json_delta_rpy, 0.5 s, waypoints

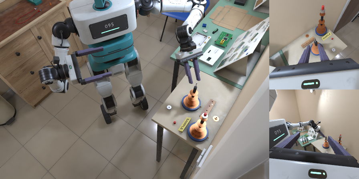R 367 -92 396, 3 100 -7, 97 -4 -24, 128. L 503 329 192, 60 2 -80, 2 -100 0, 34. Base. Camera 1034 -142 1074, -56 14 -82, 36 93 -8

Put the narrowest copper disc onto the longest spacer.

{"right": {"position": {"x": 0.3, "y": 0.8, "z": -0.1}, "rotation": {"roll": 0.0, "pitch": 0.0, "yaw": -0.2}}, "left": {"position": {"x": 22.3, "y": 65.0, "z": -52.3}, "rotation": {"roll": -0.4, "pitch": -1.1, "yaw": -12.8}, "grip": 0.24}}
